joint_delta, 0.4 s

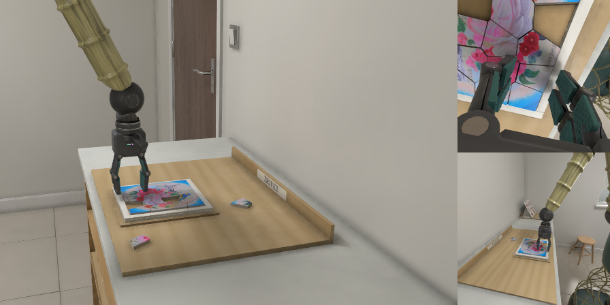R joints 152 -14 14 123 11 -27 100, 580 -44 860, 0 0 -100, -100 1 0, 58. Torso joints 531. Camera 365 -1326 1342, 34 89 -29, 94 -35 2

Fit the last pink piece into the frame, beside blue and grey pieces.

R521546461529466497457491
